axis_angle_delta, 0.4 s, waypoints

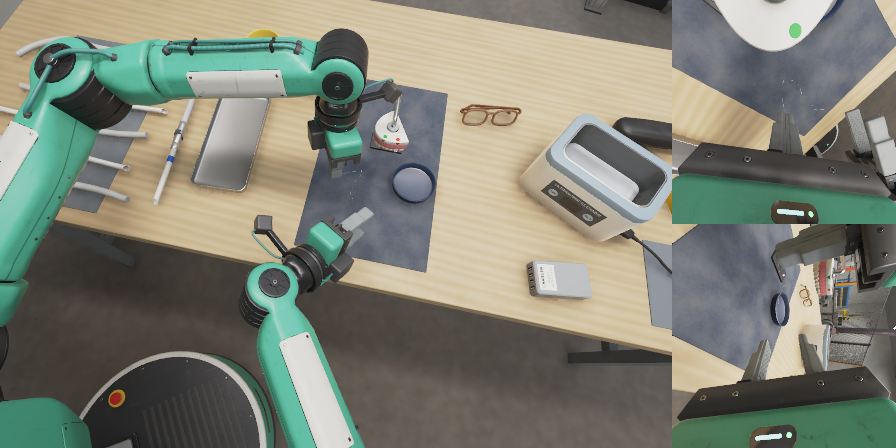R 665 216 898, 85 33 -40, 35 20 91, 40. L 670 330 897, -9 -15 -98, -15 -98 16, 0. Camera 527 34 1461, 17 33 -93, 91 -41 2

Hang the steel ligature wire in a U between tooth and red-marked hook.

right position: -0.1 0.3 0.0; rotation: -0.55 -0.25 -0.80 0.1
left position: -0.3 -1.6 0.4; rotation: 0.01 0.28 0.96 10.4
